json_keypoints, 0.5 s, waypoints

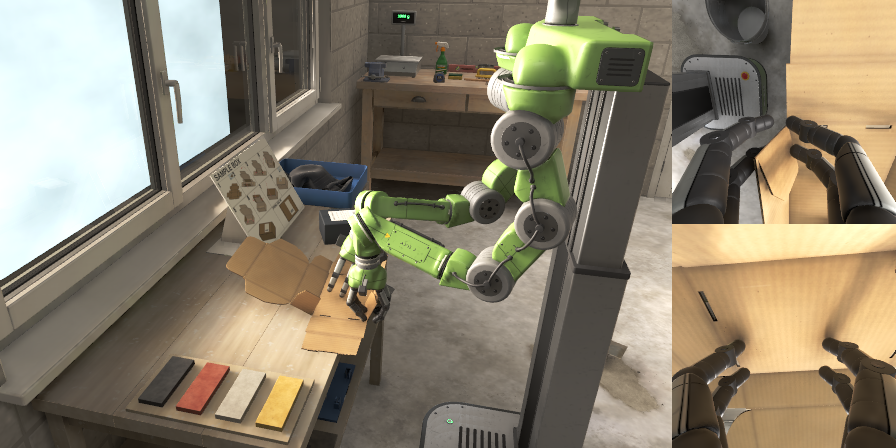R 489 -40 24, 33 1 -94, -1 100 1, 85, tips 19 -51 147, 18 51 147, -18 50 147, -18 -50 147. L 383 96 22, -5 -4 -100, 100 1 -5, 12, tips 19 9 143, 18 -19 145, -18 -15 144, -18 15 144. Base. Camera 190 1238 822, 22 -88 -43, -97 -24 0
{"right": {"points": [449.4, -41.5, 136.8, 489.6, -92.8, 23.1, 488.8, 12.6, 24.2], "thumb": [18.5, -50.5, 146.6], "index": [18.4, 50.9, 146.6], "middle": [-18.4, 49.7, 146.8], "ring": [-18.4, -49.8, 146.6]}, "left": {"points": [388.4, 100.8, 141.4, 399.1, 96.2, 20.9, 366.9, 96.0, 22.3], "thumb": [18.5, 9.0, 143.4], "index": [18.4, -19.2, 145.1], "middle": [-18.4, -14.6, 144.2], "ring": [-18.4, 15.0, 144.0]}, "base": [0.0, 0.0, 0.000]}

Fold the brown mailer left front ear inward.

{"right": {"points": [446.9, -43.2, 123.1, 485.9, -88.3, 9.6, 485.7, 2.3, 9.7], "thumb": [18.4, -49.6, 146.6], "index": [18.4, 44.0, 147.8], "middle": [-18.4, 50.0, 146.8], "ring": [-18.4, -50.1, 146.6]}, "left": {"points": [390.6, 101.0, 140.9, 394.8, 96.5, 20.6, 374.9, 96.3, 21.6], "thumb": [18.5, -5.8, 135.6], "index": [18.4, 2.2, 135.1], "middle": [-18.4, 6.0, 134.6], "ring": [-18.4, -6.3, 134.1]}, "base": [-0.1, -0.3, 0.000]}
